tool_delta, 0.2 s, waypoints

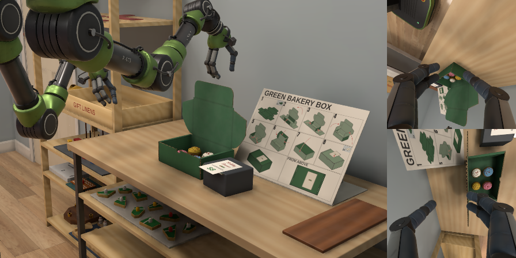R 108 282 1685, 17 98 14, -76 22 -61, 58, tips 0 -38 146, 12 37 147, -12 36 146. L -302 409 1754, 42 85 -31, 34 17 92, 44, tips 0 31 146, 12 -30 146, -12 -30 147. Base. Camera 614, 0 28 96, 100 -1 0

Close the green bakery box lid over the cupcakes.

R498503498500500500501t500500500i500500500m500500500 L503499499500500500500t500500500i500500500m500500500 B473509501
